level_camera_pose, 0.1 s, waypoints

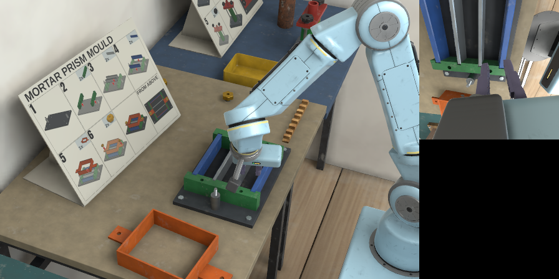R 99 993 1130, 4 94 33, 99 -1 -12, 24. Camera 1893, 1 63 78, 100 -2 0
R525748532504594533599499488024

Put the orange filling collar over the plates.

R511748517487594531591499541024
